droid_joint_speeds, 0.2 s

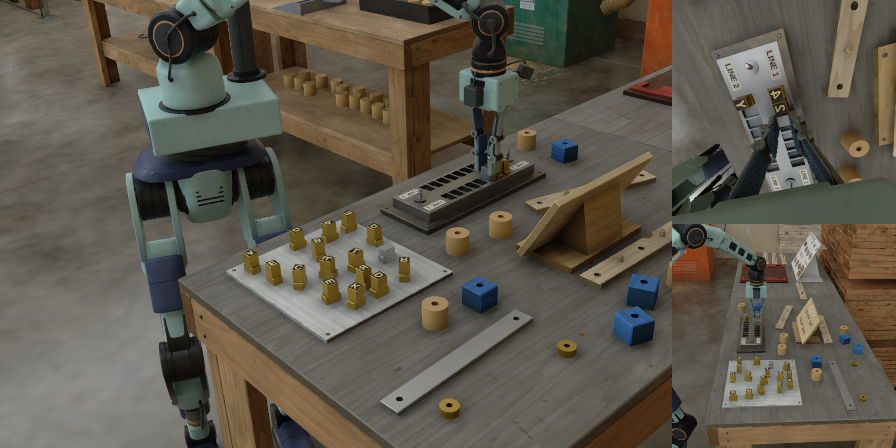R joints -47 51 16 75 -15 55 -45, 363 504 62, 0 0 -100, 93 36 0, 19. Torso joints 399. Base. Camera 1637 -174 704, -85 24 -47, 31 95 -7

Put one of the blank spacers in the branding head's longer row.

[0.00, 0.03, -0.01, 0.00, -0.01, -0.04, 0.00, 0.90, 0.000, 0.000, 0.000, 0.00]
